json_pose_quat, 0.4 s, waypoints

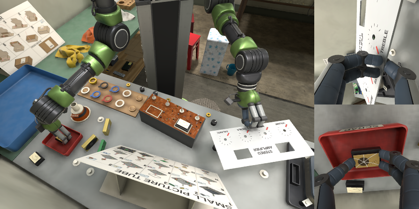R 309 -544 42, 10 -7 -99, 56 83 0, 41, tips 0 -29 145, 12 29 146, -12 29 146. L 473 205 185, 92 0 -40, -40 0 -92, 0, tips 0 21 147, 12 14 118, -12 15 118. Base. Camera 679 -141 703, -58 5 -81, 14 99 -4
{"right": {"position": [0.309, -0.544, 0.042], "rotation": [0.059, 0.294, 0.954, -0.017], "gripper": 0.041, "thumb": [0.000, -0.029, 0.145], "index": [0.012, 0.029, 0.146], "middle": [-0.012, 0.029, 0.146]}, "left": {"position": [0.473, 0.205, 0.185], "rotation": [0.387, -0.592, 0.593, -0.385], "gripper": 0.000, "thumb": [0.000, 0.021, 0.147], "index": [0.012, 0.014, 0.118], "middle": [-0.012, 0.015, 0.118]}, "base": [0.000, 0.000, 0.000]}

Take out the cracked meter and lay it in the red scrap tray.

{"right": {"position": [0.309, -0.543, 0.030], "rotation": [0.060, 0.294, 0.954, -0.018], "gripper": 0.026, "thumb": [0.000, -0.016, 0.142], "index": [0.012, 0.020, 0.144], "middle": [-0.012, 0.017, 0.143]}, "left": {"position": [0.473, 0.205, 0.186], "rotation": [0.389, -0.591, 0.592, -0.387], "thumb": [0.000, 0.005, 0.142], "index": [0.012, 0.018, 0.115], "middle": [-0.012, 0.017, 0.116]}}
